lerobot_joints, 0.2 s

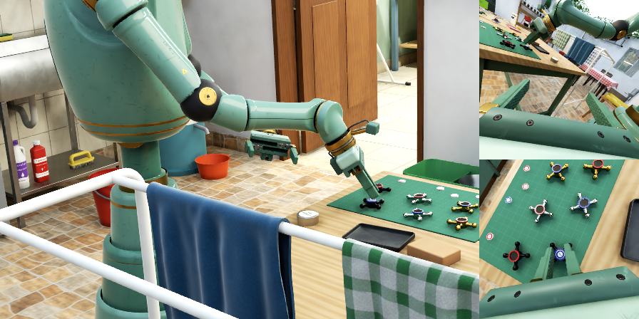R joints 34 4 -38 55 22 -63 52, 576 -123 42, 51 0 -86, 1 -100 0, 21. L joints 2 19 -11 55 144 -95 97, 320 155 45, 22 -97 -7, -94 -23 25, 110. Torso joints 470. Camera 552 -1871 677, -15 94 -30, 99 14 -6
{"right_j1.pos": 33.9, "right_j2.pos": 4.0, "right_j3.pos": -37.8, "right_j4.pos": 55.4, "right_j5.pos": 21.6, "right_j6.pos": -62.6, "right_j7.pos": 51.5, "right_grip.pos": 19, "left_j1.pos": 1.6, "left_j2.pos": 18.7, "left_j3.pos": -10.8, "left_j4.pos": 55.4, "left_j5.pos": 144.4, "left_j6.pos": -95.1, "left_j7.pos": 96.9, "left_grip.pos": 100, "t1.pos": 470.2}

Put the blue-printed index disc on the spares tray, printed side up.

{"right_j1.pos": 33.9, "right_j2.pos": 3.8, "right_j3.pos": -38.2, "right_j4.pos": 53.9, "right_j5.pos": 20.9, "right_j6.pos": -60.6, "right_j7.pos": 51.3, "right_grip.pos": 19, "left_j1.pos": 1.6, "left_j2.pos": 18.7, "left_j3.pos": -10.8, "left_j4.pos": 55.3, "left_j5.pos": 144.4, "left_j6.pos": -95.2, "left_j7.pos": 96.9, "left_grip.pos": 100, "t1.pos": 470.2}
